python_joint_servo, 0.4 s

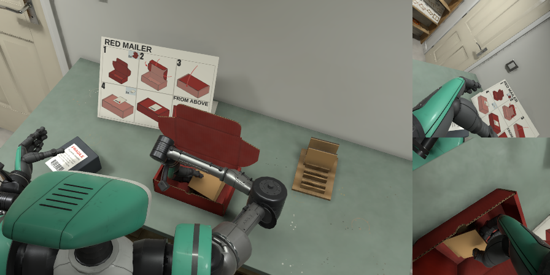R joints 78 40 -81 108 53 -100 -23, 475 -190 55, 16 -81 -57, 22 59 -78, 24, tips 15 27 124, 21 66 126, 4 67 125, -13 68 122, -28 68 109. L joints -16 19 18 144 35 -37 91, 468 240 222, 69 -72 -1, -72 -68 14, 96, tips 15 12 123, 21 -106 124, 4 -106 125, -13 -107 122, -28 -104 102. Torso joints 236. Base. Camera -342 -224 1280, 63 0 -78, 4 -100 3
right.servo_j([1.358, 0.691, -1.418, 1.880, 0.929, -1.746, -0.398])
right.gripper.move(0.024)
right.move_thumb(0.015, 0.027, 0.124)
right.move_index(0.021, 0.066, 0.126)
right.move_middle(0.004, 0.067, 0.125)
right.move_ring(-0.013, 0.068, 0.122)
right.move_little(-0.028, 0.068, 0.109)
left.servo_j([-0.279, 0.330, 0.315, 2.509, 0.605, -0.647, 1.589])
left.gripper.move(0.096)
left.move_thumb(0.015, 0.012, 0.123)
left.move_index(0.021, -0.106, 0.124)
left.move_middle(0.004, -0.106, 0.125)
left.move_ring(-0.013, -0.107, 0.122)
left.move_little(-0.028, -0.104, 0.102)
torso.move(0.236)
base.move(0.000, 0.000, 0.000)

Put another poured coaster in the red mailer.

right.servo_j([1.327, 0.818, -1.310, 1.994, 0.989, -1.528, -0.351])
right.move_ring(-0.013, 0.067, 0.122)
left.servo_j([-0.280, 0.329, 0.315, 2.510, 0.604, -0.647, 1.589])
